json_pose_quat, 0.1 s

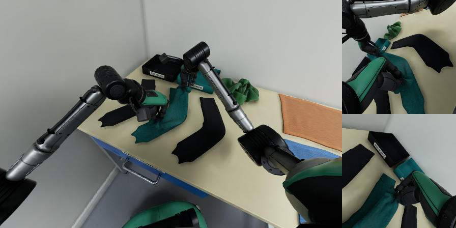R 606 -220 889, 1 -1 -100, 95 -31 1, 0, tips 16 36 125, 21 50 126, 4 47 125, -12 47 122, -27 49 110. L 439 -66 889, 2 -2 -100, -39 92 -2, 0, tips 15 -37 124, 21 -50 126, 5 -48 126, -12 -47 122, -28 -49 110. Base. Head -15 40. Camera 156 -22 1248, 62 -20 -76, -26 -97 4
{"right": {"position": [0.606, -0.220, 0.889], "rotation": [0.006, 0.810, 0.586, 0.002], "gripper": 0.000, "thumb": [0.016, 0.036, 0.125], "index": [0.021, 0.050, 0.126], "middle": [0.004, 0.047, 0.125], "ring": [-0.012, 0.047, 0.122], "little": [-0.027, 0.049, 0.110]}, "left": {"position": [0.439, -0.066, 0.889], "rotation": [0.009, -0.199, 0.980, -0.011], "gripper": 0.000, "thumb": [0.015, -0.037, 0.124], "index": [0.021, -0.050, 0.126], "middle": [0.005, -0.048, 0.126], "ring": [-0.012, -0.047, 0.122], "little": [-0.028, -0.049, 0.110]}, "base": [0.000, 0.000, 0.000], "head": [-0.263, 0.696]}

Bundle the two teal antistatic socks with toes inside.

{"right": {"thumb": [0.021, 0.078, 0.101], "index": [0.018, 0.025, 0.113], "middle": [0.006, 0.036, 0.118], "little": [-0.027, 0.050, 0.110]}, "left": {"position": [0.439, -0.066, 0.888], "thumb": [0.021, -0.079, 0.100], "index": [0.018, -0.025, 0.112], "middle": [0.005, -0.036, 0.118]}}
